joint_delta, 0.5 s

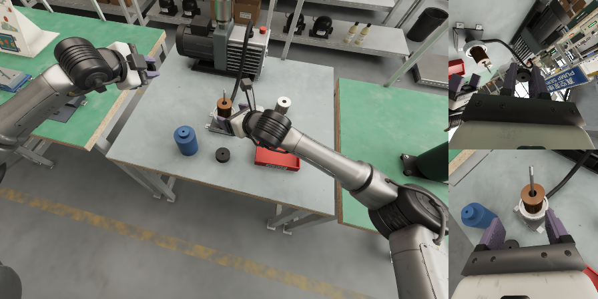R joints 67 20 -77 97 -137 47 32, 587 82 145, 52 64 -56, 77 -63 0, 74. L joints 60 62 -48 112 -122 61 155, 601 323 261, 77 -23 -60, 63 42 65, 24. Torso joints 291. Camera 222 16 621, 45 12 -88, 25 -97 0

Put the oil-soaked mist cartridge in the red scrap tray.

R538478502444535499490500 L500500500500501500500476
